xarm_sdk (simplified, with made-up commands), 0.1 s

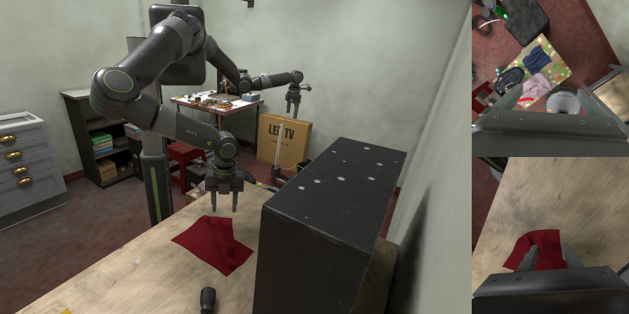R 185 -506 63, 0 0 -100, 99 -12 0, 50. L 641 233 146, 0 0 -100, 0 -100 0, 110. Camera 132 -1117 534, 12 89 -44, 99 -12 3
right.set_servo_cartesian([185.4, -505.7, 62.9, -180.0, 0.2, 83.2])
right.set_gripper_position(388)
left.set_servo_cartesian([641.0, 233.3, 145.6, -179.8, 0.1, 0.0])
left.set_gripper_position(850)

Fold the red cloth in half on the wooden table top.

right.set_servo_cartesian([188.4, -505.7, 45.0, -179.5, -0.1, 83.7])
left.set_servo_cartesian([641.0, 233.7, 145.5, -179.9, 0.1, 0.0])
